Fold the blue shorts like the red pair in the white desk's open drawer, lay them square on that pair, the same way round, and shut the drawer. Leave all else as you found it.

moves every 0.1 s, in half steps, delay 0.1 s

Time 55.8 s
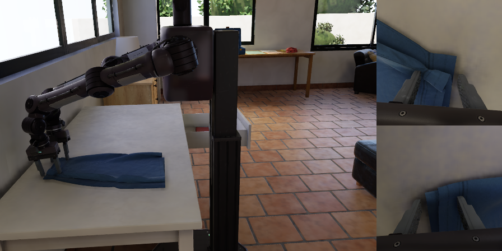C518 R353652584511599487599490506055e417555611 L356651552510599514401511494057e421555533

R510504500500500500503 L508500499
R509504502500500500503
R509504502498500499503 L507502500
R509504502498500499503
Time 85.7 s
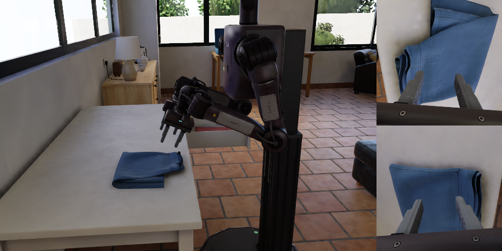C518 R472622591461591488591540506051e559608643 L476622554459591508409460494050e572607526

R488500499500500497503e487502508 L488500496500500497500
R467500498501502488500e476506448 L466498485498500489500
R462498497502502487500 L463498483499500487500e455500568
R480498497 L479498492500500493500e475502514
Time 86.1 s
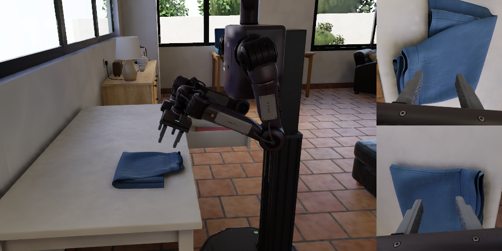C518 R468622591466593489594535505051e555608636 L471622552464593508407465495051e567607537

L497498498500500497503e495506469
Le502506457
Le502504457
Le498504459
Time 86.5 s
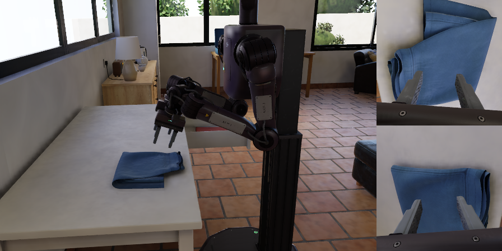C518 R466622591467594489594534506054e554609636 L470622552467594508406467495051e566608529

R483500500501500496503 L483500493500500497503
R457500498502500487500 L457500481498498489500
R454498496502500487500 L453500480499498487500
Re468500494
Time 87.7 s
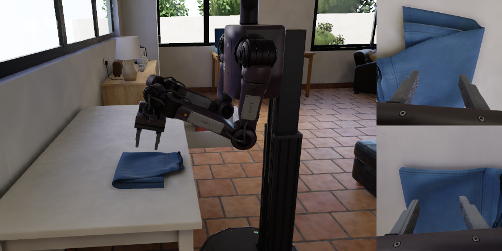C518 R448623590485599492599516506062e531606624 L451623544484598507401484494062e540606537

R494496501e478496506 L495496496
Re489500519
R492502501500502497500 L491500496500500497500
R467508498502502491503e455484490 L464508488500500490503
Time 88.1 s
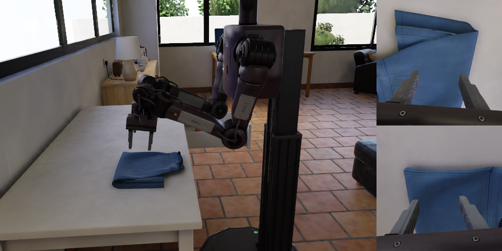C518 R446623589487599493599513506062e528605625 L449623543486599506401486495062e537606536

R498502499500500500500e497498498 L498502499500500500500
hold
hold
R506494502 L506494502
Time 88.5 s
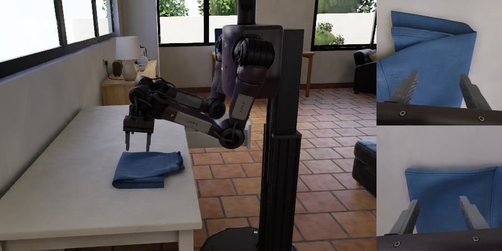C518 R445623589488599493599512506065e528606625 L447623543487599506401487495065e537606536

hold
hold
R494500498501500498500 L494500498500500497500
R488498499502500497500 L488500496498500496500
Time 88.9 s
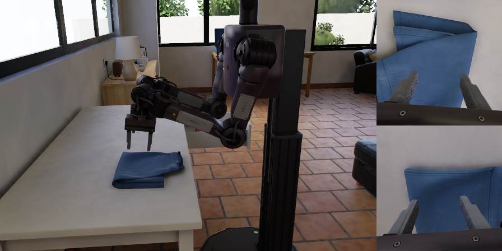C518 R444623589488599493599512506065e527605625 L447623543487599506401488495065e536606536

R481500499504500495500 L482502494496500495500
R477504498505500494500 L476504492495498494500
R475506497505500494500 L473506493495498494500
R474508495505500494500 L472508494496500492500
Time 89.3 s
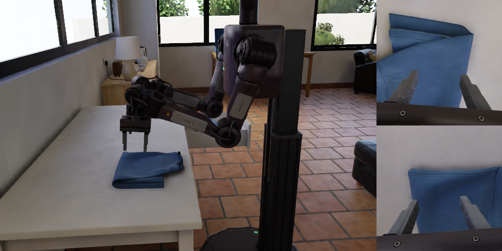C518 R440624589493600496600508506065e521603623 L442624541492600503400492494065e529604534

R475510497505500494500 L475510494496500492500
R476510499506502492497 L475510494496500492497
R477512498506502492500 L476512495496500492500
R478514499505500494500 L478514493496500492500
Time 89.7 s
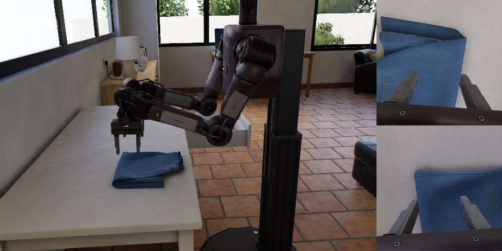C518 R434627588499600500600501506065e513599621 L436627540499600500400499495065e521601532

R481516499505500494500 L479518495496500492500
R482518497503500492500 L482518497498500493500
R482522497502500494500 L484522498498500493500
R486524499502500494500 L485524497
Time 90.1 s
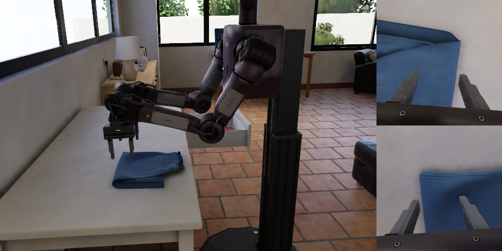C518 R429631588505600503600495506062e508595620 L431631539505600497400505494062e515597531

R487524501504500495500 L487524498498500496500
R490524500502500497500 L488524499498500493500
R493524500501500496500 L491522498
R494522501501500496500 L494520498500500497500
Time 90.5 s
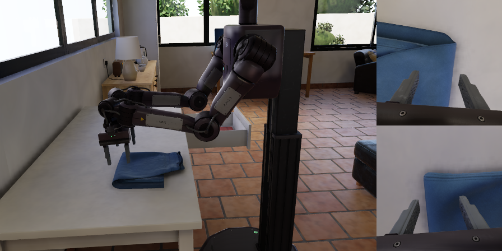C518 R426637587509599505599491506062e504593619 L428637538510599496401510494062e511595530

R497514500 L498514499500500497500
hold
hold
hold
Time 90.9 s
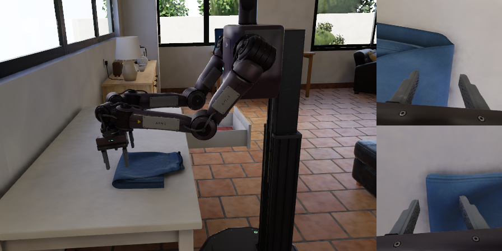C518 R425639587510599506599489506062e503592619 L427640538511599496401511494062e511594529

hold
R502504501 L502506501
R502510501 L503510500
R503514502 L504514498
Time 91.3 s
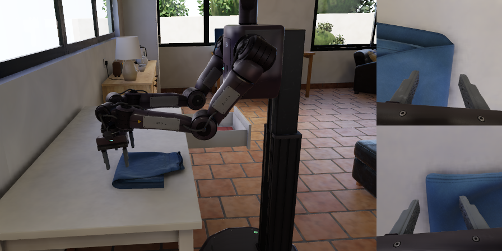C518 R425640587510599506599489506062e503592619 L427641538511599496401511494062e511595529

R504516501 L504516498
R504518501500498500500 L506516499
R503518502 L504516501
R503516502 L503518500
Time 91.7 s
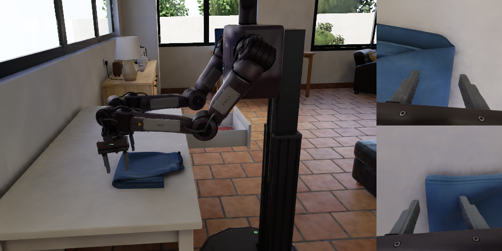C518 R425644587510599506599489507062e504592619 L428644538511599496401511494062e511595529

R503516502 L504516498
R503514502 L504514498
R504510501 L504512498
R503506500
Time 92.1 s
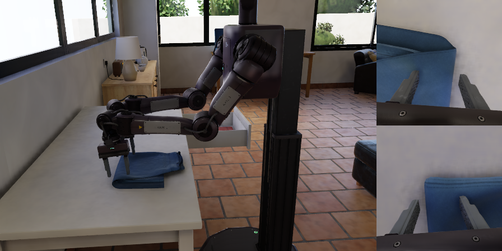C518 R425648588510599506599489507062e504593619 L428648537511599496401511494062e512595528

hold
R502498501 L502498501499498502500
hold
L503498500500500500500
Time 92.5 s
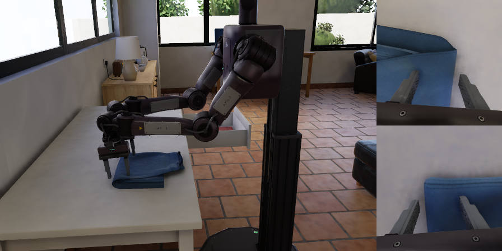C518 R425649587510599506599489507062e504593619 L428649537511599495401510493062e512596528

hold
L502500501
R503502502 L502502501
R503504502
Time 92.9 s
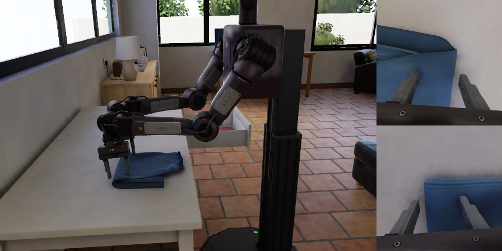C518 R425649587510599506599489507062e504593619 L428649537511599495401511494062e512595528

R504506501 L503500500
R503504500 L504502501
R502504501
R502502501 L503502500
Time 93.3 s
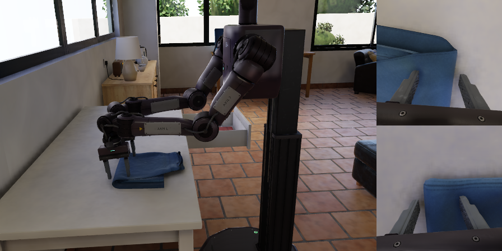C518 R425650587510599506599489507062e504593619 L428650537511599495401511494062e512596528

R503502502
L502502501
R504502501
R504504501 L503500500
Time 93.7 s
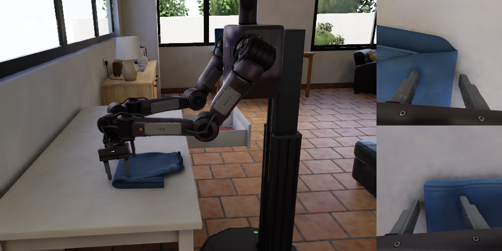C518 R426651588510599506599489507062e504593619 L428650537511599495401511494062e512596528

R503504502 L503502500
R502502501
R502502501 L503502500
hold
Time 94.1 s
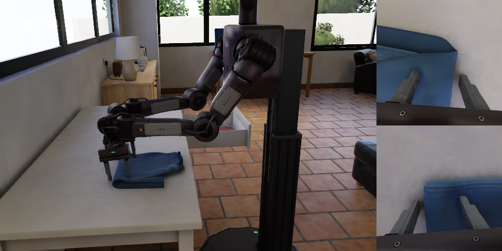C518 R426652588511599506599489507062e504593619 L428651537511599495401511494062e512596528

R503502502502500501500 L504502501
hold
R504502501 L502502501
hold
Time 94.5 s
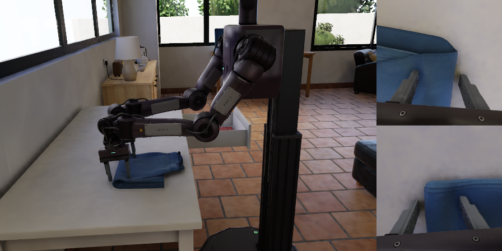C518 R426652588510599506599489506062e504593619 L428651537511599495401511494062e512596528

R502502501
R502502501
hold
hold
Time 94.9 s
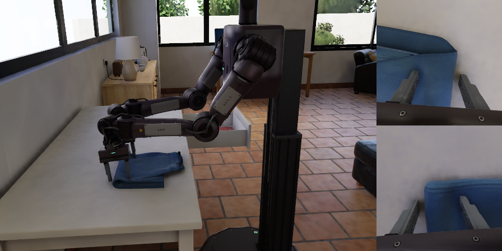C518 R426652588510599506599489506062e504593619 L428652537511599495401511494062e512596528

L503500500
R504504501 L503502500
L503504500
R503504502
R503506502
L503502500
L502504501
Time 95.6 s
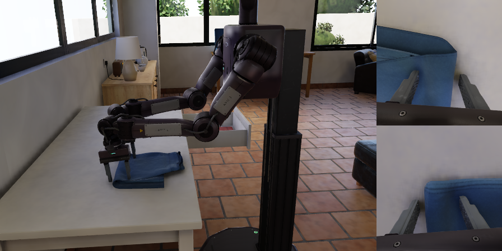C518 R426652588510599506599489506062e504593619 L428652537511599495401511494062e512596527

R503506502500500500496 L502504501500500500496
hold
R504506501500500500492 L504504501499500502492
hold
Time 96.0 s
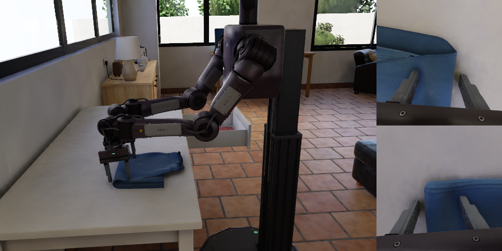C518 R426652588510599506599489506060e504592619 L428652537511599496401511494062e512596527

R506504502500500500496 L506502499500500500493
R506506502 L506504499
R506506502500500503493 L504504501500500503494
L507504500
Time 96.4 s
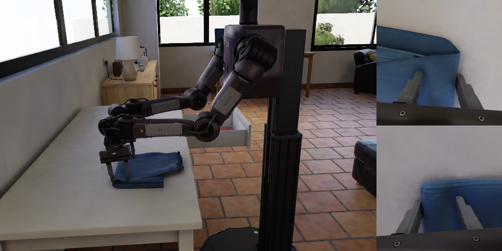C518 R427652588511599506599489506045e505593619 L429652537511599495401511494045e513596528

R506506502500500500497 L507504500500500500496
R508506503500500500500 L507504500
R508506503500500500495 L507506500500500500495
R509506502
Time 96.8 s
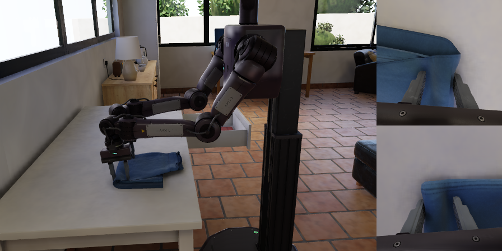C518 R427652588511599506599489506038e505594620 L430652537511599496401511494038e514597528

R509506502502500501495 L510506500499500502495
R509506502 L510504500
R509506502500500500494 L510504500500500500495
R510504503 L510506500
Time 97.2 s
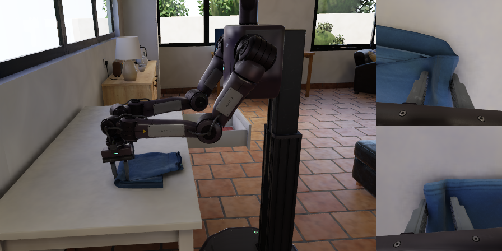C518 R428652588510599506599489506030e506594620 L431652537510599496401510494029e515598528

R510506503500500500495 L509504502498500499496
R510506503 L510504500
R510506503501500498494 L510506500500500500495
R510508503 L510506500
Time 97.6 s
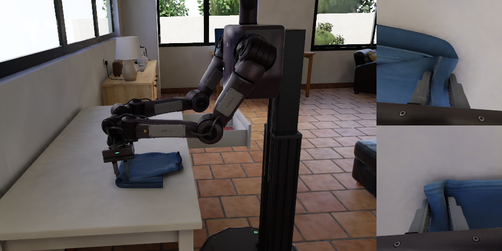C518 R429652588510599506599490507023e507595620 L432652537510599495401510494022e516598528

R510508503500500500494 L510504500500500497494
R510506503 L510504500
R512508504501500498494 L510506500500500500494
R512508504 L510504500
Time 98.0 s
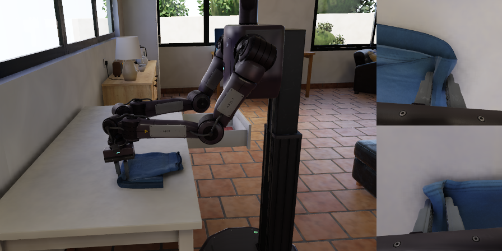C518 R430652588509599506599490507015e508596621 L433652538511599496401510494015e517599528

R512508504501500498492 L511506498498500499493
R510506503
R510510503501500498494 L508506499498500499495
R508508503501500498494 L508506499498500499495
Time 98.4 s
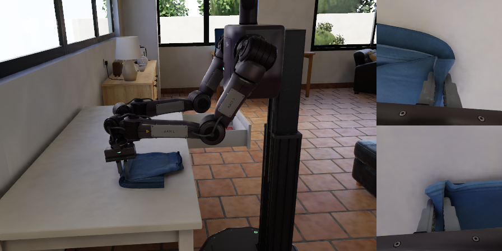C518 R431651588509599506599490507010e509596621 L433651538510599496401510494010e517599528

R508508503501500498495 L507506498500500497495
R508510503501500498495 L507506498500500497495
R508510503501500498495 L507508498500500500495
R505508504
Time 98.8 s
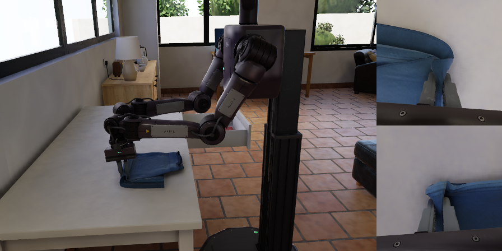C518 R431651588509599506599490507010e509596621 L434651538510599496401510494010e518599528

L507506498
R506508502
L504506498
hold
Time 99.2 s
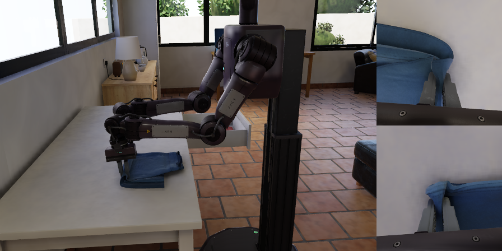C518 R431651588510599506599490507010e509596621 L434651538510599496401509494009e518599528

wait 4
R505506504 L507504498
R505498504e498490499 L507496498e497488498
R506484502e498476499 L506482499e494474498
R504468501e497462500 L504468498e494462498
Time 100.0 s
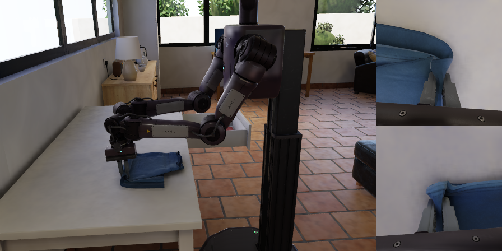C518 R431650588510599506599489507009e509594621 L434650538510599496401510494009e518597528

R503452502e496456499 L503452500e494456498
R503444502e494454498 L503444500e494454498
R503450502e494454498 L503450500e494454498
R502458501e494454498 L503458500e492454497
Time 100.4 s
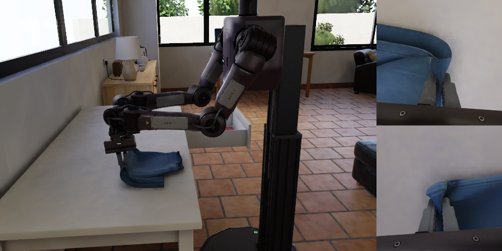C518 R432640588510599506599489507009e510585621 L434640538510599496401510494008e518588528

R500458500e494454498 L503458500e493454500
R500456500e494454498 L501456498e493454500
R502458501e494456498 L500458500e492454497
R503460502e494456498 L502460501e492456497
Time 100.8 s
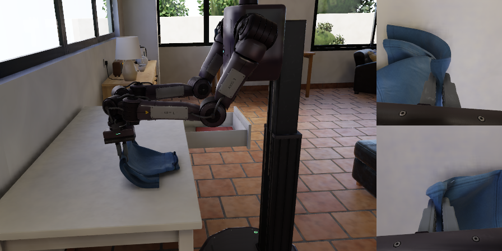C518 R431631588510599506599489507009e510576621 L434631537510599496401510494008e518579528

R503458502e494456498 L503458500e494456498
R502458501e494456498 L503458500e493456500
R502462501e494456498 L503462500e491456498
R503472502e494456498 L503472500e492456497
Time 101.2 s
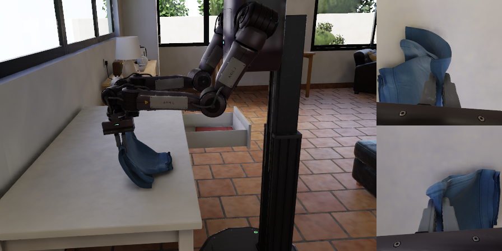C518 R431622588510599506599489507009e510567621 L434622537510599496401510494008e518570528

R503486502e494472498 L503486500e492472497
Le494490498
R502498501
hold
